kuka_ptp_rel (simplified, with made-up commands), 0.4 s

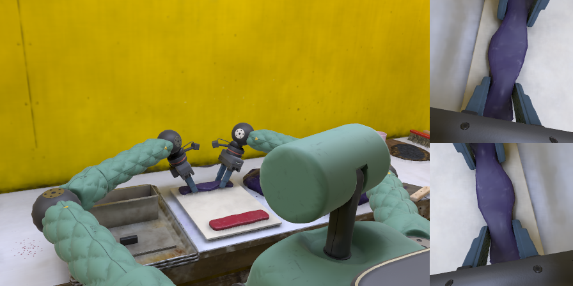R joints 87 42 -80 83 -75 81 -49, 910 -197 36, 1 42 -91, 100 -2 0, 35. L joints 90 21 -85 76 -77 74 -37, 912 -80 36, -1 -42 -91, -100 2 0, 35. Torso joints 487. Base. Camera -340 405 682, 86 -39 -33, -41 -91 3

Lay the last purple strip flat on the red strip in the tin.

R: PTP_REL {A1 3.63, A2 -2.23, A3 1.74, A4 -0.74, A5 1.52, A6 3.43, A7 3.11}
R: GRIP(31.4)
L: PTP_REL {A1 3.45, A2 1.64, A3 2.13, A4 0.16, A5 2.51, A6 4.57, A7 0.31}
L: GRIP(31.3)
